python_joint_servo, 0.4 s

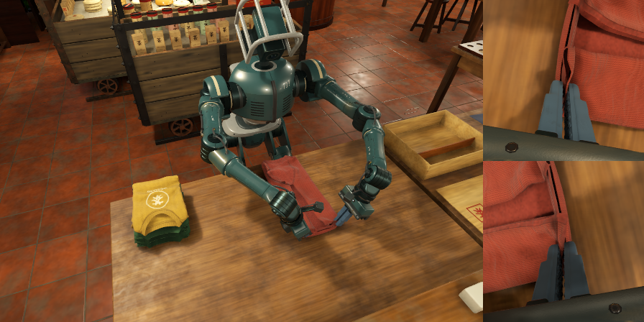R joints 92 17 -100 47 -58 72 -64, 619 -76 828, -1 44 -90, 100 -1 -2, 5. L joints 86 15 -87 47 -71 76 -61, 617 54 828, -1 -44 -90, -100 0 2, 5. Torso joints 263. Base. Camera 1102 -439 1691, -70 22 -68, 31 95 -2
right.servo_j([1.599, 0.295, -1.747, 0.826, -1.014, 1.264, -1.122])
right.gripper.move(0.005)
left.servo_j([1.509, 0.255, -1.520, 0.815, -1.233, 1.329, -1.058])
left.gripper.move(0.005)
torso.move(0.263)
base.move(0.000, 0.000, 0.000)

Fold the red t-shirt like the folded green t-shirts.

right.servo_j([1.656, 0.355, -1.745, 0.954, -1.040, 1.230, -1.060])
left.servo_j([1.550, 0.318, -1.517, 0.951, -1.256, 1.303, -0.988])
